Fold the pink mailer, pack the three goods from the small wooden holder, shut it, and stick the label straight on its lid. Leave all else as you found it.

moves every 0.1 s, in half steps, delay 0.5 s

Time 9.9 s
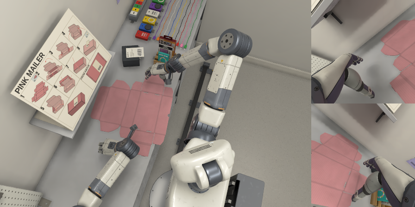C565 R502792416500600500405500532096t515488623i521606624m504606625r487607622l472604602e573681390 L448799321500600500594500467096t515512623i521394624m504394625r487393622l472396602e431746240

hold
R500496500 L500496500
R500486500e500486500 L500486500e500486500
R500472500e500472500 L500472500e500470500
R500456500e500456500 L500456500e500456500
R500444500e498446496 L500446500e500450500
R500440500e497440495 L500440500e500446500
R500442500e497442495 L500442500e500446500
R500448500e498448499 L500448500e500450500
R500452500e500452500 L500452500e500450500
R500454500e500452500 L500452500e500452500
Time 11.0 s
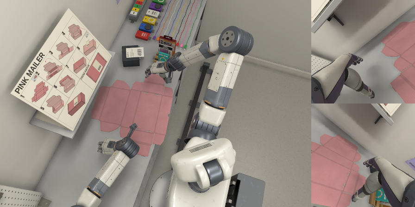C565 R502786416500600500405500532096t515488623i521606624m504606625r487607622l472604602e573673390 L448793321500600500594500467096t515512623i521394624m504394625r487393622l472396602e431739240

R500454500e500454500 L500454500e500454500
R500454500e502454501 L500454500e500456500
R500452500e500452500 L500452500e500452500
R500454500e502454501 L500454500e500452500
R500454500e500454500 L500454500e500452500
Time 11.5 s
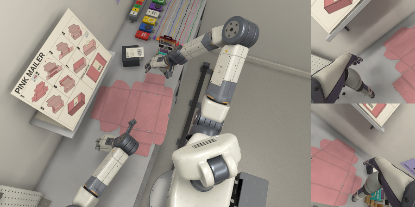C565 R502773416500600500405500532096t515488623i521606624m504606625r487607622l472604602e572661389 L448780321500600500594500467096t515512623i521394624m504394625r487393622l472396602e431726240

R500460500e502458504 L500460500e500456500
R500468500e505468510 L500468500e500462500
L500484500
hold
hold
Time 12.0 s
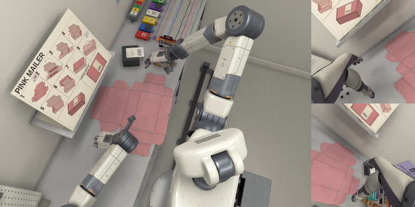C565 R502762416500600500405500532096t515488623i521606624m504606625r487607622l472604602e572650389 L448769321500600500594500467096t515512623i521394624m504394625r487393622l472396602e431715240

hold
hold
hold
hold
L504500501500502497500
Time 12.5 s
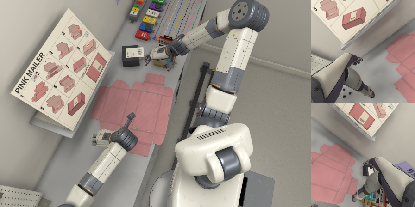C565 R502757416500600500405500532096t515488623i521606624m504606625r487607622l472604602e573646390 L448764321500600500594500467096t515512623i521394624m504394625r487393622l472396602e431711240

L511502502500506494500e501512496
L520502504499510489500e504522495
L530502505500514484500e507536492
L539502507501520480500e507546485
L545500510504524477500e512556484
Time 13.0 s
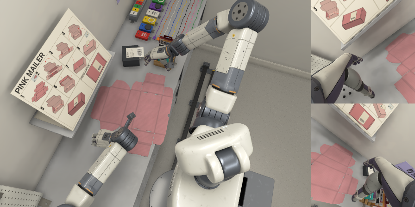C565 R502757416500600500405500532096t515488623i521606624m504606625r487607622l472604602e573646390 L448764321500600500594500467096t515512623i521394624m504394625r487393622l472396602e431711240

L547496510507530474500e516564479
L549492508508532473500e520574475
L547490504512536471500e526582470
R500498500 L541484501517536472500e533586465
L534480498522536474500e541590459
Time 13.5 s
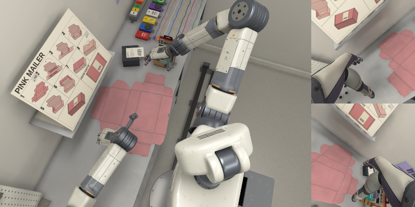C565 R502757416500600500405500532096t515488623i521606624m504606625r487607622l472604602e573646390 L456765322513599500588488455096t515512623i521394624m504394625r487393622l472396602e432719237

L522478493527536475500e551594454
L512480486531534479500e559592451
L497482479534532485500e566590446
L484486470538528490500e574588442
L472490459539522494500e581584438
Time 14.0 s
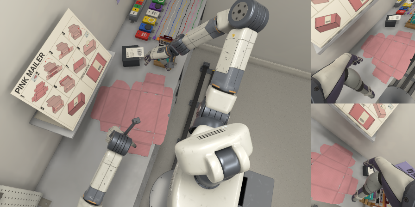C565 R502757416500600500405500532096t515488623i521606624m504606625r487607622l472604602e573646390 L467761323535594503568477430096t515512623i521394624m504394625r487393622l472396602e439738230

L462498449540516503500e588576436
L455506439537512509500e593566433
L450514430535506515500e599558432
L445522420533502520500e603548431
L444530412526496525500e603538431
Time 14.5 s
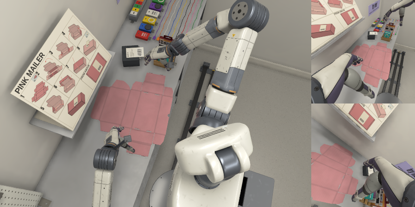C565 R502757417500600500405500532096t515488623i521606624m504606625r487607622l472604602e573646390 L467757318548586518546493412096t515512623i521394624m504394625r487393622l472396602e454759218

L447534403519494530500e602526432
L451536398514492533500e596518435
L456536398509492535500e594510438
L460536396504490535500e588502442
L467534397500490534500e583494445
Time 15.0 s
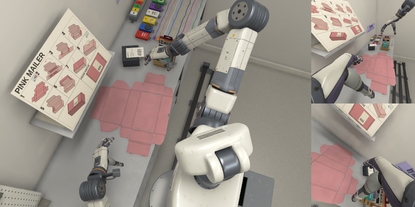C565 R502757416500600500405500532096t515488623i521606624m504606625r487607622l472604602e573646390 L454760302538583540541523412096t515512623i521394624m504394625r487393622l472396602e478772201

L473532403495492533500e574490448
L478526409492494530500e565488456
L483520419492494527500e557486462
L487518427490494523500e549486465
L492514440490496521500e539486470
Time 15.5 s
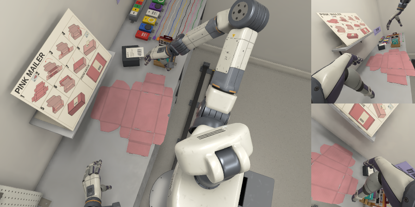C565 R502757416500600500405500532096t515488623i521606624m504606625r487607622l472604602e573646390 L443769279512587548539540417096t515512623i521394624m504394625r487393622l472396602e499774187

L494510452491498516500e530488478
L495506466495498512500
L496504480496498507500
hold
hold
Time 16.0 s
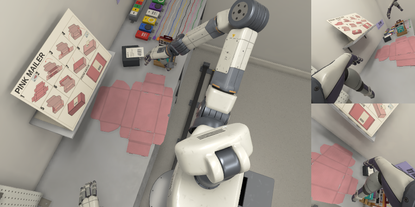C565 R502757416500600500405500532096t515488623i521606624m504606625r487607622l472604602e573646390 L438774260490590542534543416096t515512623i521394624m504394625r487393622l472396602e512770178

L500500500
hold
hold
hold
R495504496500498500500
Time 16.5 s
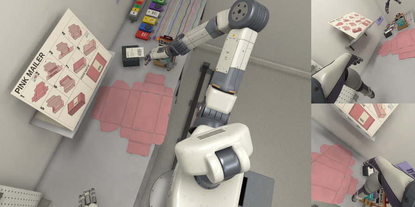C565 R502757416500600500405500532096t515488623i521606624m504606625r487607622l472604602e573646390 L437774255485591539532542415096t515512623i521394624m504394625r487393622l472396602e516769176

R489512491500496500500
R482520481499492502500
R474528475499488502500
R466536465500484503500
R460542455500482503500e500558537
R454546444499480504500e504572541
R452548437496478505500e501580541
R450548430498476506500e500592540
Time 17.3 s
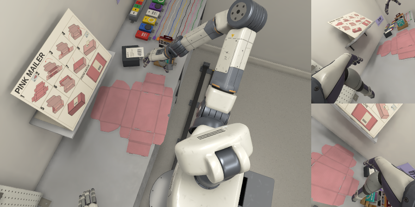C565 R499760414499600500404499528096t515488623i521606624m504606625r487607622l472604602e572649393 L437774255485591539532542415096t515512623i521394624m504394625r487393622l472396602e516769176

R448546423498474506500e500602537
R446542416498474509500e504612532
R448540410498474509500e500620527
R453534408496474510500e505626518
R455526408496474510500
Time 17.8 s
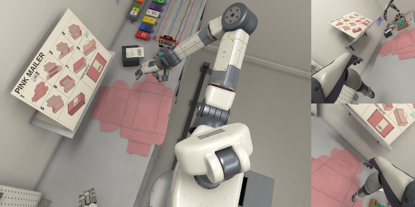C565 R488771401497600498401497512096t515488623i521606624m504606625r487607622l472604602e572665402 L437774255485591539532542415096t515512623i521394624m504394625r487393622l472396602e516769176

R458518411495474512500
R463510412495476512500e511634488
R469506417495476512500e513634476
R475500422495476512500e516636463
R481496430495476514500e517628453
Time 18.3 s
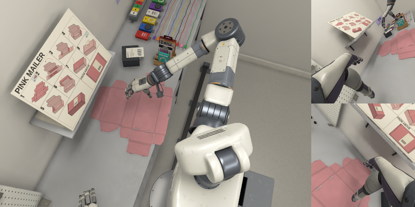C565 R476779380491599495401490491096t515488623i521606624m504606625r487607622l472604602e573694408 L437775255485591539532542415096t515512623i521394624m504394625r487393622l472396602e516769176

R486490437495478514500e518620446
R491490447495482514500e517608441
R494486452495482514500e515600434
R499486459497484516500e516592429
R502486467497484516500e516582429
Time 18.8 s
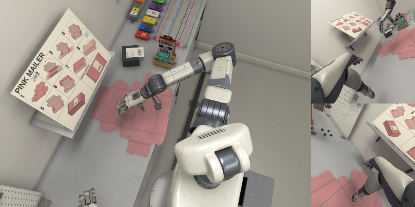C565 R469780361483598488406480472096t515488623i521606624m504606625r487607622l472604602e576725402 L437774255485591539532542415096t515512623i521394624m504394625r487393622l472396602e516769176

R504488474498488514500e514570432
R504488480498488514500e511560435
R504490483498490511500e510550440
R506492487499492510500e508542446
R506494490498494509500e507532456
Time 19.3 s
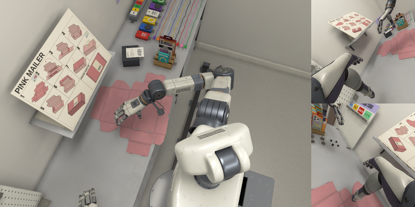C565 R467777350473595482414468460096t515488623i521606624m504606625r487607622l472604602e580748386 L437775255485591539532542415096t515512623i521394624m504394625r487393622l472396602e516769176

R507496492499496507500e507524464
R504498495e504516474
R503498497500498503500e502508486
hold
R500500500
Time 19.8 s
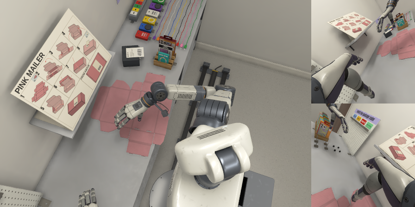C565 R468775346466592479421460455096t515488623i521606624m504606625r487607622l472604602e582759373 L437774255485591539532542415096t515512623i521394624m504394625r487393622l472396602e516769176

hold
hold
hold
B500496500
B500486500
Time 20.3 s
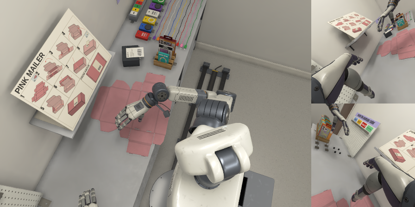C565 R469774345464591478422458453096t515488623i521606624m504606625r487607622l472604602e583761369 L437774255485591539532542415096t515512623i521394624m504394625r487393622l472396602e516769176

B500472500
B500459500
B500449500
B500440501
B500435501
B500432501
B500433500
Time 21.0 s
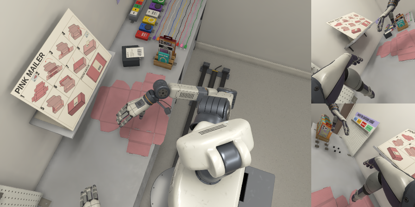C565 R472774353464591479422458453096t515488623i521606624m504606625r487607622l472604602e586761379 L440775263485590540532543416096t515512623i521394624m504394625r487393622l472396602e519769185

B500436500
B500442500
B500451500
B500462500
B500475500
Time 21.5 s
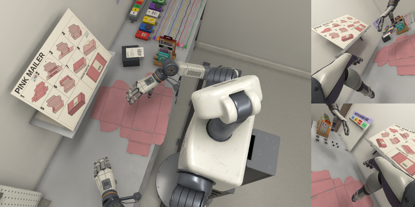C565 R483774385464591478422458453096t515488623i521606624m504606625r487607622l472604602e596761410 L451774295485591539533542415096t515512623i521394624m504394625r487393622l472396602e530769216

B500488500
hold
hold
hold
hold
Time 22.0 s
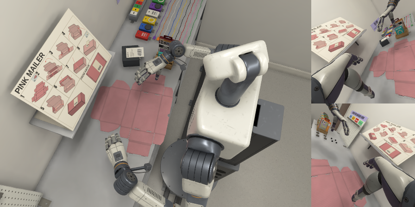C565 R491775408464591478422457453096t515488623i521606624m504606625r487607622l472604602e604761432 L459774317484591539532542415096t515512623i521394624m504394625r487393622l472396602e537769238

hold
hold
hold
hold
hold
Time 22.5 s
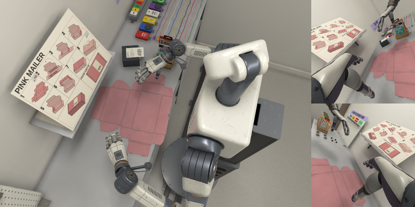C565 R490774407464591478422458453096t515488623i521606624m504606625r487607622l472604602e604761432 L459775317485591540533542415096t515512623i521394624m504394625r487393622l472396602e538769238

hold
hold
Lt502499500i500499499
Lt527482502i501494497m500494499r500498500
Lt554452492i503477488m500480496r499489496l498497498
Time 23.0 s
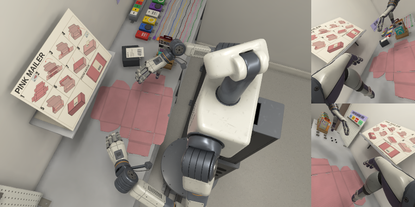C565 R490774407464591478422458453096t515488623i521606624m504606625r487607622l472604602e604761432 L459774317485591539533542415096t515512623i521394624m504394625r487393622l472396602e538769238

Lt556425473i504470481m500466488r497476488l495493495
Lt523413456i504474480m500467484r496472483l491486489
Lt488429459m500480486l491484486
Lt478460476m501490491r498490492l493489489
Lt483484491i501496495m501492492r499492492l497496495
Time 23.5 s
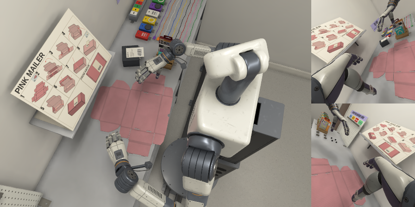C565 R491774407464591478422458453096t515488623i521606624m504606625r487607622l472604602e604761432 L459774317485591539533542415094t545494625i522385620m504385624r487389621l471395602e538769238

Lt491495499l499500499
Rt502501500i500501499 Lt496498499m500497497
Rt527518502i501506497m500506499r500502499 Li500499499l499497496
Rt554548492i503523488m500519496r499511496l498503498
Rt556575473i504530481m500533488r497525488l495507495
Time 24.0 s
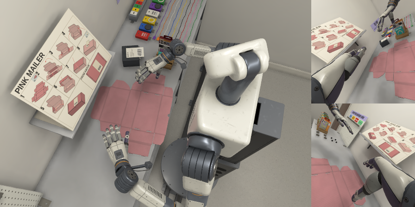C565 R491774407464591478422458453096t515488623i521606624m504606625r487607622l472604602e604761432 L459774317485591539533542415029t559398575i526359600m505349605r483359602l461380590e538769238

Rt524587456i504526480m500533484r496528484l491514489
Rt488571459m501522486l490516486 Ll499496495
Rm501510491r498510492l493511489
Rt483516492i501504495m500507492r499508492
Rt491505498r499506493l499500499
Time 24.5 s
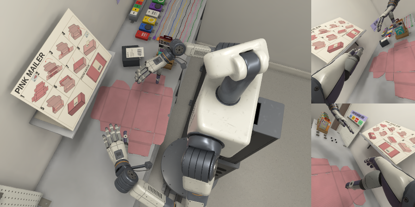C565 R491774407464591478422458453080t570532616i524627613m504627621r486620617l470606601e604761432 L459774317485591539532542415030t555396574i527357597m505347602r483356598l461381590e538769238

R506514502501500498500l500501499 L507514501498500499500
R518552507504504493500i500501499l499503497 L521552503491502498500
R530588511506506487500m500501500 L536588505486504495500
R538608512509508484500l500500499 L544606507483506496500
R538610514509508484500l500500499e531500471 L546608508484506494500e540502511
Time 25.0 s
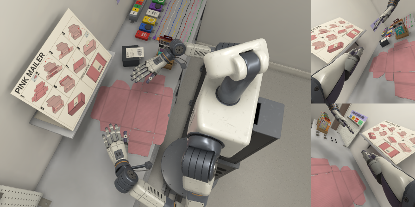C565 R491774407464591478422458453029t557603575i527642598m504652603r483643599l461619590e604761432 L459774317485591539532542415030t555396574i527357597m505347602r483356598l461379588e538769238

R538610514509508484500l500499500e526502470 L544610507482506493500e539504516
R538610514509506484500l499504495e521504470 L543612508482506493500
R536608513509506484500 L544610507481506494500
R537608516509506484500 L544608507483506496500
R537608516509508484500 L544608507483506496500
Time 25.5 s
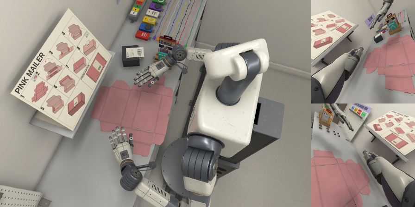C565 R497793410472595484417467455030t555604574i527643597m504654602r482645597l461619590e611760428 L467793318489594531531533411030t555396574i527357597m505347602r483356598l461379588e545769239

R535610515509508484500 L544610507484504494500e519508524
R533608510507508485500 L540608506484504494500e515510529
R528604511506506487500 L532604506487504497500e509512529
R518598507 L520598504e497512524
R507586504 L509584502e491512519
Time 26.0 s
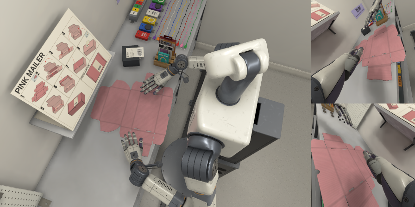C565 R506819414484598492411482458030t555604574i527643597m504654602r482645597l460621588e614762422 L477819319494598517528518406030t555396574i527357597m505347602r483356598l460379588e551770243

R502566501501500498500 L501564498498500499500
R504542490 L501542490
R514520462l500499501 L503522466500500500500
R528512434m500498502r500500501l500502497 L509512438m499502502
R533508417e533502441 L510506421
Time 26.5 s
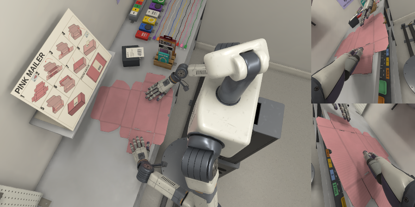C565 R512843416492600496408491461030t555604574i527643597m504654602r482645597l460621588e611765418 L484843320498600509526509404030t555396574i527357597m505347602r483356598l460379588e553772249

R534504413m503496505e532500435 L510504419m499504505l500501500
R534504415m504495506r501500500e531498434 L510504419m499505506
R535504417i501498502m504495506r501499502e530496436 L510504421i500502502r499502503
R534504418m504494507r502499501e527494436 L510504421m499506507l499496495
R533504423i501498503r501498502e524492439 L511504427i500502502m498506507
